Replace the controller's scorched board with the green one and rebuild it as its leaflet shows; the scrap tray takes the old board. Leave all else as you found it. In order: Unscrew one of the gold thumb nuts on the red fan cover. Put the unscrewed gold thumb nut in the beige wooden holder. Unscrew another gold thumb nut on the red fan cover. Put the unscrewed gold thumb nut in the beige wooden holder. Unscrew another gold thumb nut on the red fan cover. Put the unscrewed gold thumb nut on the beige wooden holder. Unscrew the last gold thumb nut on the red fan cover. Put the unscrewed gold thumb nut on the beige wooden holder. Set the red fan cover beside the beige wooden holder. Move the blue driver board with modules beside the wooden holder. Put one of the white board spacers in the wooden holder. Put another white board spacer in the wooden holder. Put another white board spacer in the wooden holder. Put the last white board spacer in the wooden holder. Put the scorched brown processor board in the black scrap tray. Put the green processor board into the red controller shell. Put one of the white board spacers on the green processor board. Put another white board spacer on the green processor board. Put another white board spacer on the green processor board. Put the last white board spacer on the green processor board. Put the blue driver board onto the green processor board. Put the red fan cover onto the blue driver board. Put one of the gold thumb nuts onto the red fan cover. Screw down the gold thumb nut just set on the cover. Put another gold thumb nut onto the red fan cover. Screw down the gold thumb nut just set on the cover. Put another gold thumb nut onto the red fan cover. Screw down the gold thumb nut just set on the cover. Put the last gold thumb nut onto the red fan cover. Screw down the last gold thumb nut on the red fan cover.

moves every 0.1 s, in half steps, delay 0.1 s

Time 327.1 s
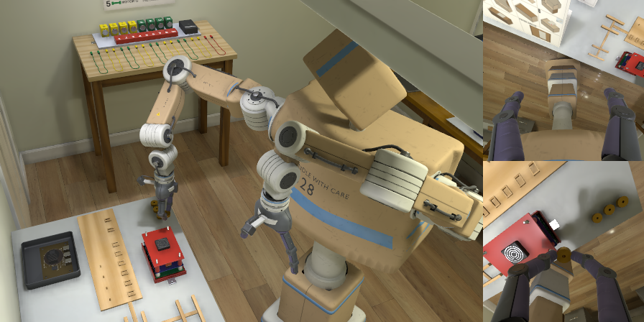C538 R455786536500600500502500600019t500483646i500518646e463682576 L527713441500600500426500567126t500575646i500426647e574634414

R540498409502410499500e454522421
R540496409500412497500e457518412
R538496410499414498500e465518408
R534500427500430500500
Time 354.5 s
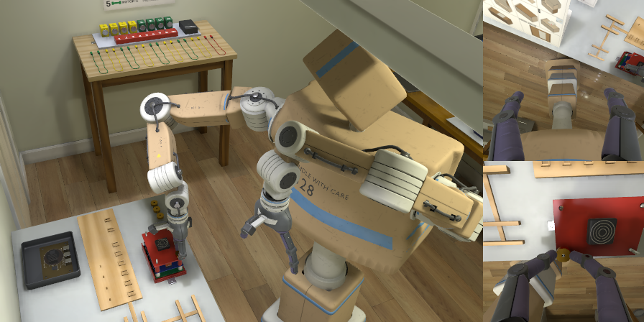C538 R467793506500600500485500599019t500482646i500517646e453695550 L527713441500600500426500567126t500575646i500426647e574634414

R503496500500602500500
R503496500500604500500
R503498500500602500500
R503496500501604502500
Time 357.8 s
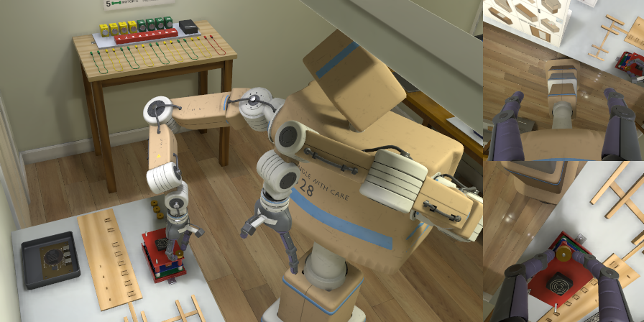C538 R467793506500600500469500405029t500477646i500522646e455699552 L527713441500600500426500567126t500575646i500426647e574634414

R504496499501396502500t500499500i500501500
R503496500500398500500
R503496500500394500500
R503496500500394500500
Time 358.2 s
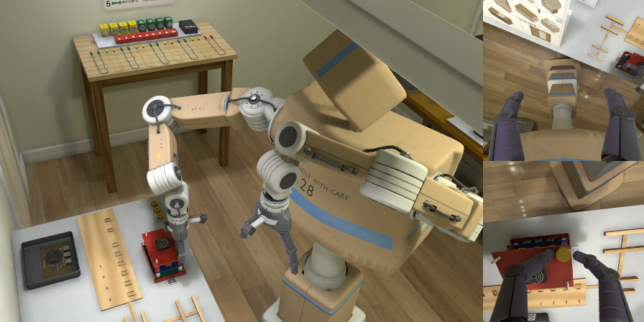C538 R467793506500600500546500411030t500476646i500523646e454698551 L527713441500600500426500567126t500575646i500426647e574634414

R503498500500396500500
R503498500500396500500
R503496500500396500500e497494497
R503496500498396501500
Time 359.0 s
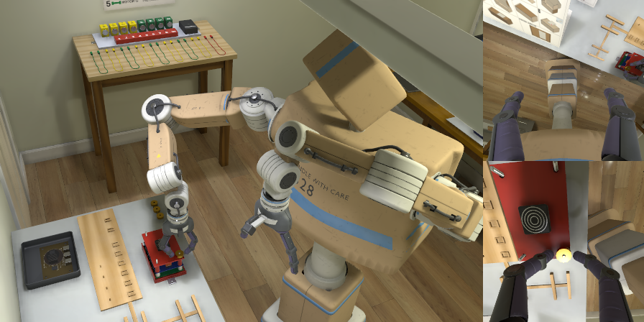C538 R467793506500600500588500548030t500476646i500523646e454696550 L527713441500600500426500567126t500575646i500426647e574634414

R503496500500396500500
R503498500500396500500
R503496500498398501500
R503496500498396501500
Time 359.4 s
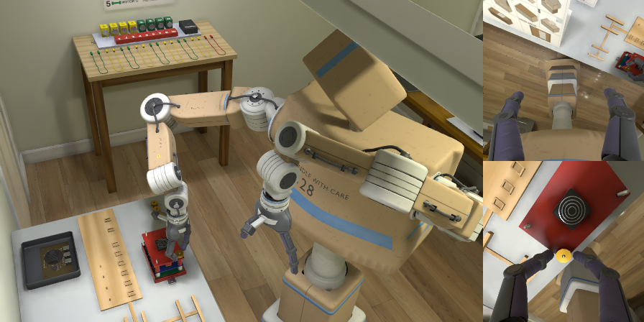C538 R467793506500600500529500596030t500476646i500523646e453695550 L527713441500600500426500567126t500575646i500426647e574634414

R504496502500394500500
R503496500500396500500
R503498500500398500500
R503498500500396500500e496492493
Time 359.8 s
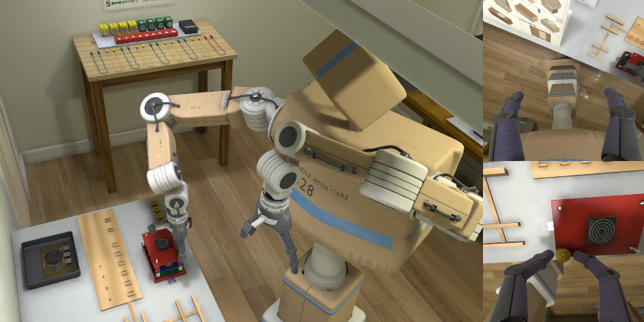C538 R467793506501600500451500587030t500476646i500523646e453694549 L527713441500600500426500567126t500575646i500426647e574634414

R503496500498396501500
R503496500498398501500
R504496502500404500500
R503496500500440500500
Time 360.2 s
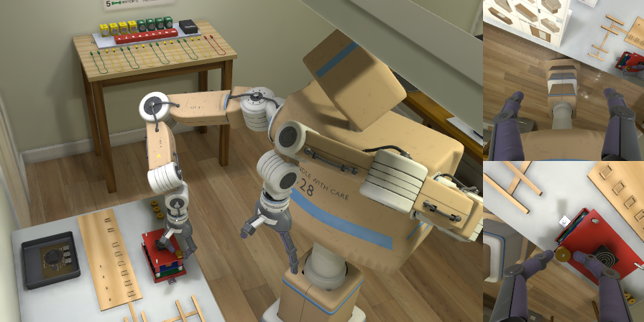C538 R467793506500600500404500528030t500476646i500523646e453693549 L527713441500600500426500567126t500575646i500426647e574634414

R503498500500480500500
hold
R503496500
R503496500500500500500t500506500i500495500
hold
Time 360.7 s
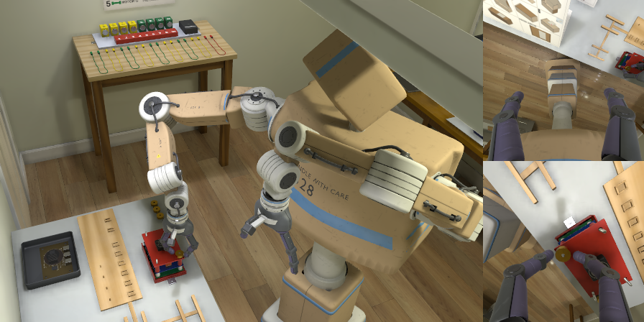C538 R467793506501600500402501519030t500476646i500523646e453693549 L527713441500600500426500567126t500575646i500426647e574634414

Rt500506500
Rt500501500i500495500
Ri500495500
Rt500505498i500496498
Rt500510496i500491496
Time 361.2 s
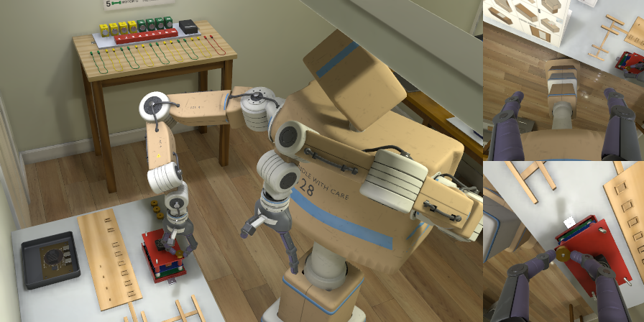C538 R467793506501600500402501519021t500480647i500518647e453693549 L527713441500600500426500567126t500575646i500426647e574634414

Rt500514495i500485494
R503496500500506500500
R503496500500544500500
R503496500501582502500i500485494
R502496499501598502500
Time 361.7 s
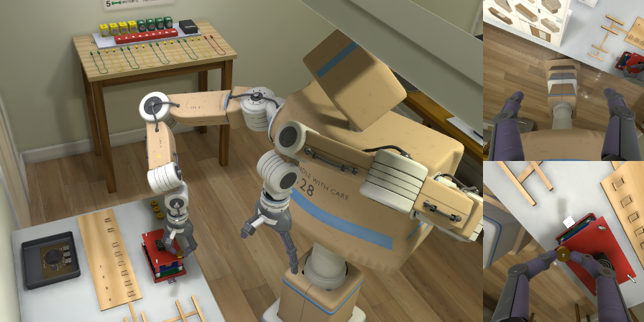C538 R467793506501600500409501541019t500482646i500517646e453694549 L527713441500600500426500567126t500575646i500426647e574634414

R502496499500604500500
R501496502500602500500e500498503
R501496502500604500500
R503496500501604502500
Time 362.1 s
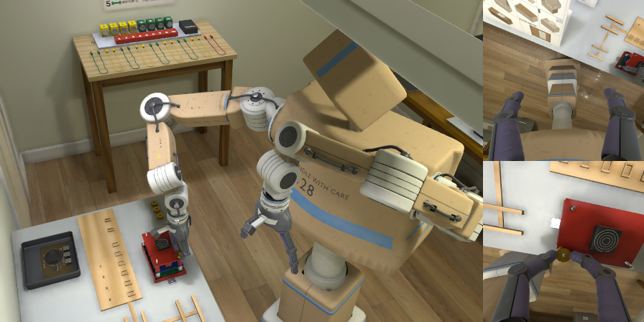C538 R467793506501600500463501593019t500482646i500517646e453694550 L527713441500600500426500567126t500575646i500426647e574634414

R501496502501604502500
R501496502500604500500
R501496502500604500500
R501496502501604502500
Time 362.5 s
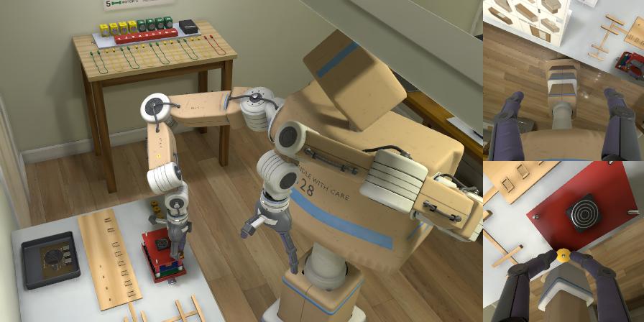C538 R467793506501600499539500592019t500482646i500517646e454696551 L527713441500600500426500567126t500575646i500426647e574634414

R501496502501606502500e499500496
R501496502501602502500
R503496500500602500500
R503496500500602500500
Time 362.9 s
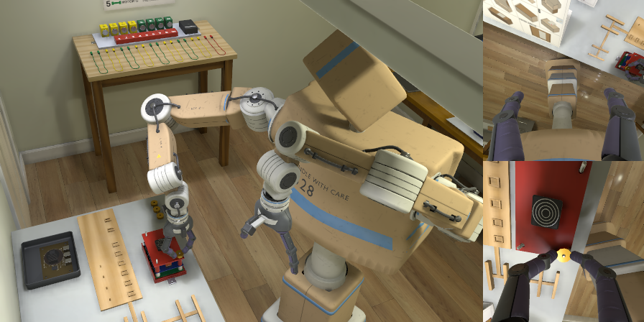C538 R467793506500600500593500537019t500483646i500518646e454696550 L527713441500600500426500567126t500575646i500426647e574634414

R503496503500604500500
R504496502501602502500
R503496500501604502500
R503496500500604500500e499498498
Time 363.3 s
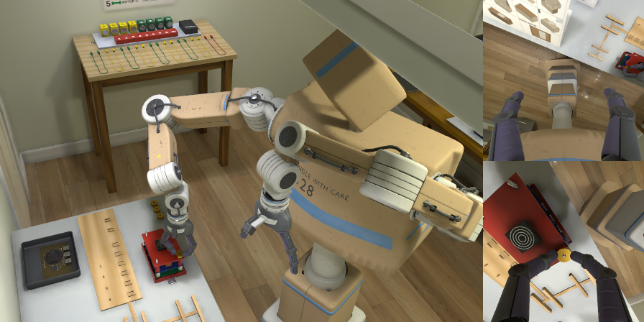C538 R467793506499600500592501461019t500483646i500518646e454698551 L527713441500600500426500567126t500575646i500426647e574634414

R503496500500602500500
R503496500500604500500
R503496500500602500500
R503496500500602500500
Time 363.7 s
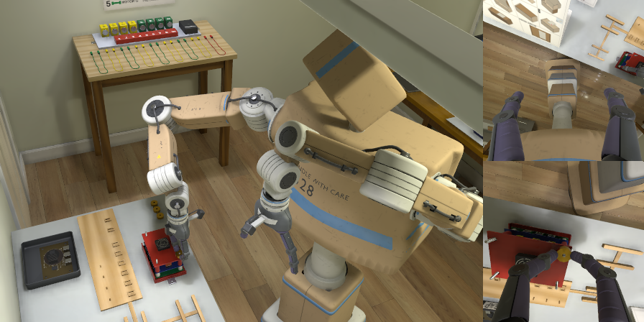C538 R467793506500600500538500407019t500483646i500518646e454698551 L527713441500600500426500567126t500575646i500426647e574634414

R503496500500604500500
R503496500500602500500
R503496500500604500500
R503496500498606501500e500496500
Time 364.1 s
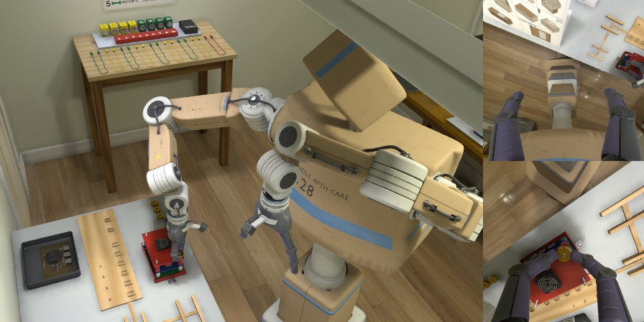C538 R467793506501600501463501407019t500483646i500518646e455699552 L527713441500600500426500567126t500575646i500426647e574634414

R503496500500598503500
R502496499500560500500
R502496499500522500500
R503496500500500500500
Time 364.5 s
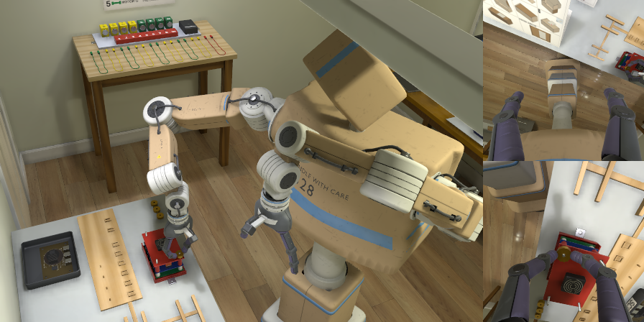C538 R467793506500600500419501442019t500482646i500518646e455699551 L527713441500600500426500567126t500575646i500426647e574634414

hold
hold
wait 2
Rt500510496
Rt500505498i500492497
